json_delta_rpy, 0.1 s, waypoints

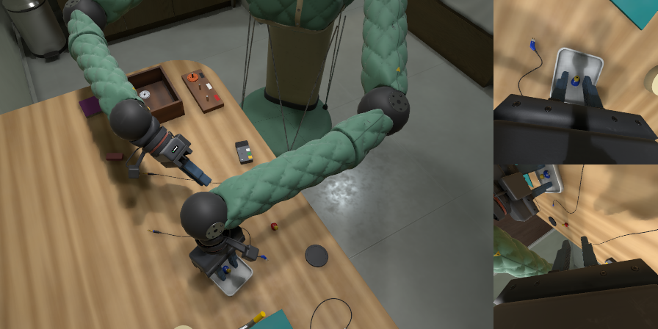R 875 22 883, 5 76 -65, -29 -61 -74, 22. L 1024 142 800, 7 20 -98, 93 -36 0, 28. Camera 1261 279 1592, -54 -20 -82, -36 93 0

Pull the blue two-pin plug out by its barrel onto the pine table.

{"right": {"rotation": {"roll": -0.1, "pitch": 0.2, "yaw": -0.2}}, "left": {"position": {"x": -2.6, "y": 5.0, "z": 33.3}, "rotation": {"roll": -0.1, "pitch": 0.0, "yaw": 0.0}}}
